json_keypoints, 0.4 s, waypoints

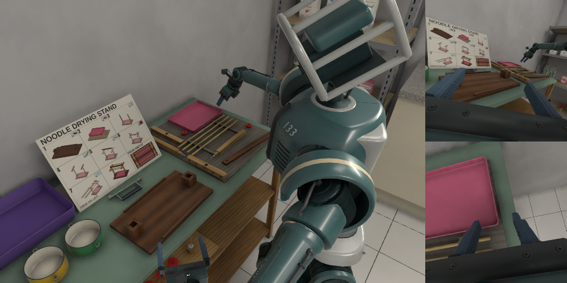R 388 -759 83, 42 -23 -88, -49 -87 0, 58. L 387 146 123, 38 -92 12, -92 -39 -3, 110. Base. Camera 194 700 932, 13 -79 -60, -99 -16 -1
{"right": {"points": [337.0, -731.2, 188.1, 406.9, -725.1, 83.2, 369.0, -793.3, 83.0]}, "left": {"points": [341.7, 255.7, 108.3, 327.6, 120.6, 120.8, 447.3, 171.1, 125.2]}, "base": [0.0, 0.0, 0.000]}

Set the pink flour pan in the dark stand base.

{"right": {"points": [337.8, -731.4, 185.9, 401.6, -736.1, 80.9, 375.7, -782.9, 80.8]}, "left": {"points": [341.6, 255.9, 108.4, 327.5, 120.8, 120.9, 447.3, 171.2, 125.2]}, "base": [-0.1, 0.0, 0.000]}
